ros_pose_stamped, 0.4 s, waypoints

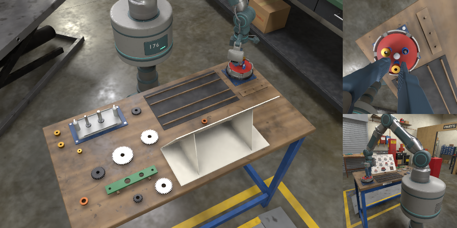R 546 235 87, 1 0 -100, 64 -77 0, 24. Base. Camera 1384 -624 1084, -55 32 -77, 52 86 -1
pose: {position: {x: 0.5457, y: 0.2354, z: 0.0865}, orientation: {x: 0.940, y: 0.342, z: 0.004, w: 0.001}}
gripper: {position: 0.0236}
base: {forward: 0.0000, left: 0.0000, turn_left: 0.000}

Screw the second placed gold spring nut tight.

pose: {position: {x: 0.5493, y: 0.2373, z: 0.0876}, orientation: {x: 0.874, y: 0.485, z: 0.003, w: 0.000}}
